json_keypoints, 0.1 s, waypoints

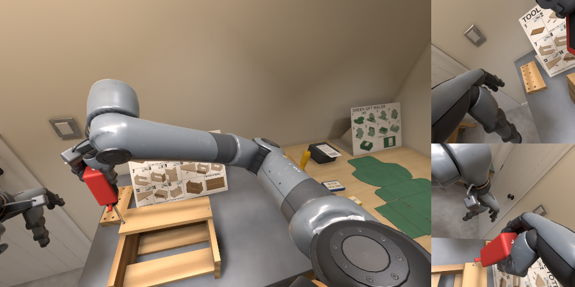R 508 41 355, 2 3 -100, 77 64 3, 35, tips 6 20 122, 26 70 124, 6 71 123, -14 43 56. L 556 189 245, 0 2 -100, -100 6 0, 96, tips 16 11 122, 29 -104 124, 6 -104 124, -18 -105 121. Base. Head -32 34. Camera 124 -47 649, 70 -44 -56, -53 -85 0
{"right": {"points": [506.1, 37.9, 475.2, 486.9, 23.9, 354.4, 529.0, 58.6, 356.1], "thumb": [6.0, 19.8, 122.1], "index": [25.7, 70.5, 124.4], "middle": [5.6, 71.2, 123.3], "ring": [-13.6, 43.2, 55.9]}, "left": {"points": [556.1, 187.3, 365.4, 498.5, 192.5, 245.4, 614.3, 185.7, 245.5], "thumb": [16.5, 10.9, 122.5], "index": [28.8, -103.6, 124.3], "middle": [5.6, -104.3, 124.4], "ring": [-17.8, -104.6, 121.4]}, "base": [0.0, 0.0, 0.000], "head": [-0.561, 0.594]}

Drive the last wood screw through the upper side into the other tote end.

{"right": {"points": [507.5, 39.0, 468.4, 492.5, 28.7, 348.1, 524.0, 53.9, 348.8], "thumb": [15.9, 61.4, 107.2], "index": [23.9, 48.5, 117.3], "middle": [5.6, 50.6, 113.9], "ring": [-13.3, 41.8, 56.7]}, "left": {"points": [556.5, 187.8, 364.4, 499.0, 192.4, 244.3, 614.8, 185.7, 244.6], "thumb": [16.6, 10.8, 122.6], "index": [28.4, -103.7, 124.6], "middle": [5.6, -104.8, 124.3], "ring": [-18.0, -104.9, 121.3]}, "base": [0.2, 0.0, 0.001], "head": [-0.556, 0.594]}
